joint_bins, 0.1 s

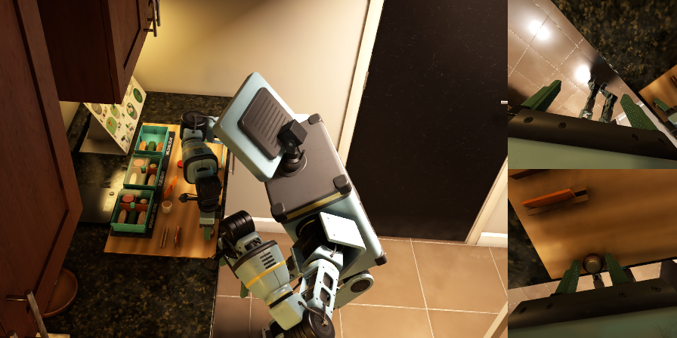R joints 123 17 -89 116 -84 90 110, 375 -13 32, 0 0 -100, -20 -98 0, 46. L joints 144 69 -77 125 121 -114 84, 343 318 208, 0 0 -100, 35 -94 0, 110. Torso joints 391. Base. Camera 518 1207 1446, -17 -72 -67, -98 18 6

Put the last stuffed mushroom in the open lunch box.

128 128 128 128 128 128 128 101 128 128 128 128 128 128 128 255 128 128 128 128
